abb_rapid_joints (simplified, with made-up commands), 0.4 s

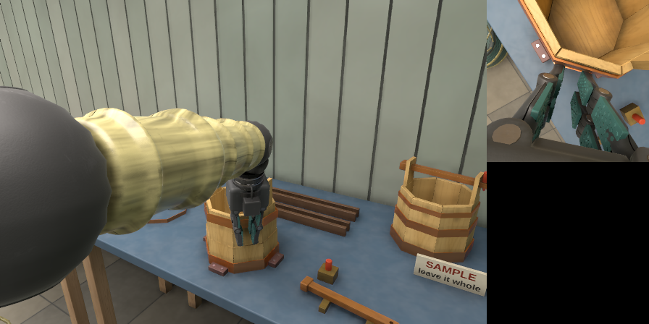R joints 133 65 40 115 108 61 -27, 664 -360 130, 10 22 -97, 91 -42 0, 21. Torso joints 592. Camera 274 -903 563, 54 75 -37, 81 -59 -3
MoveAbsJ [132.7,65.2,39.6,114.8,107.9,61.3,-27.3], v10, fine, tool0;
g_MoveTo 21.1;
Set_torso [591.7];

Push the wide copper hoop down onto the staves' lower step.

MoveAbsJ [133.0,65.5,39.4,115.0,107.8,61.4,-27.0], v10, fine, tool0;
